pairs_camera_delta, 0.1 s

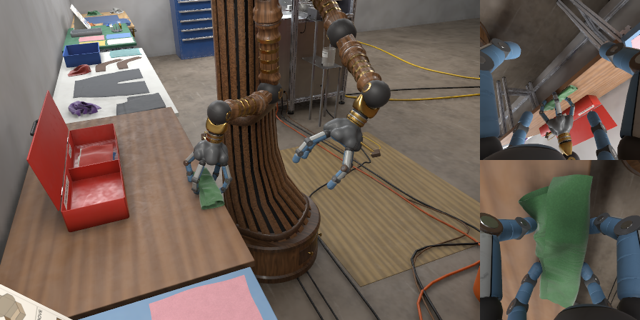R -129 89 1315, -21 88 42, 89 35 -29, 100, tips 0 -61 178, 59 2 178, 2 59 178, -57 -1 178. L 248 27 1135, -54 79 29, 28 50 -82, 160, tips 0 89 179, 90 0 179, 0 -90 179, -90 0 179. Base. Camera 1599, -3 -86 -51

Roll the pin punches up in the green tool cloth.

R: position x=+0 y=+1 z=+0 rotation rx=-0.2 ry=-0.2 rz=+0.7 grip=+7 thumb thumb_x=+0 thumb_y=-3 thumb_z=+0 index index_x=+5 index_y=-2 index_z=+1 middle middle_x=-2 middle_y=+5 middle_z=+1 ring ring_x=-6 ring_y=+1 ring_z=+1 | L: position x=+0 y=+0 z=+0 grip=-1 thumb thumb_x=+0 thumb_y=+0 thumb_z=+0 index index_x=+1 index_y=+0 index_z=-1 middle middle_x=+0 middle_y=+0 middle_z=+0 ring ring_x=+0 ring_y=+0 ring_z=-1 | base forward=+0 left=+0 turn_left=+0.0
